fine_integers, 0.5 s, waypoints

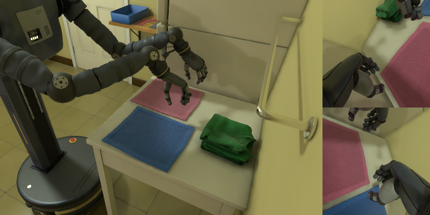R 657 87 884, 15 -20 -97, 82 58 0, 36, tips 15 21 124, 21 73 126, 4 72 126, -13 73 122, -27 75 109. L 683 291 883, 8 24 -97, -95 32 0, 37, tips 15 -21 124, 21 -72 125, 4 -72 126, -13 -73 122, -28 -75 110. Base. Camera 833 -635 1422, -25 75 -61, 94 34 4
65722,8723,88361,13407,25831,-1658,3638,1487,2110,12435,2099,7264,12552,374,7231,12577,-1290,7294,12206,-2697,7502,10916,68297,29104,88300,-17112,23762,2164,3650,1481,-2096,12431,2107,-7243,12544,424,-7249,12552,-1293,-7340,12203,-2794,-7488,10962,0,0,0

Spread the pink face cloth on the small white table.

68853,9857,84905,19443,24689,27,3647,1499,2115,12438,2095,7255,12550,378,7196,12572,-1287,7301,12203,-2703,7518,10916,71496,29963,84844,-22808,21659,52,3650,1496,-2115,12434,2102,-7206,12541,427,-7243,12547,-1288,-7306,12199,-2790,-7506,10962,0,0,0
